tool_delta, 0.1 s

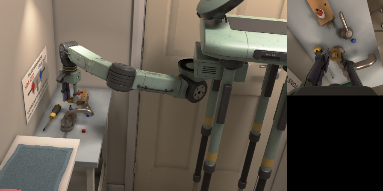R -289 862 1471, -1 100 0, 88 1 -47, 35. Camera 954, 3 49 87, 100 -6 0

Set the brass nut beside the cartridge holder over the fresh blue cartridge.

R488507501499500449495
